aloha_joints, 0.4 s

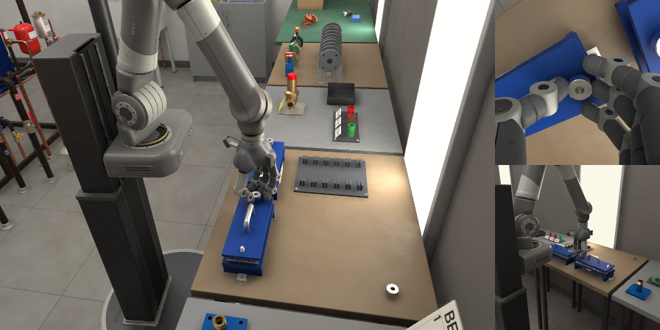R joints 17 11 -2 138 -9 35 -81, 387 -112 945, 0 0 -100, 61 79 0, 23, tips 0 -21 175, 30 14 176, 0 24 178, -30 16 176. Torso joints 785. Base. Camera 483 -961 1647, -11 81 -58, 99 9 -5
[0.299, 0.198, -0.031, 2.416, -0.149, 0.616, -1.410, 0.15, 0.000, -0.021, 0.175, 0.030, 0.014, 0.176, 0.000, 0.024, 0.178, -0.030, 0.016, 0.176, 0.785, 0.000, 0.000, 0.000]

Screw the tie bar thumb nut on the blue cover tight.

[0.161, 0.198, -0.169, 2.419, -0.101, 0.617, -0.626, 0.05, 0.000, -0.017, 0.174, 0.030, 0.017, 0.177, 0.000, 0.015, 0.176, -0.030, 0.019, 0.177, 0.784, 0.000, 0.000, 0.000]
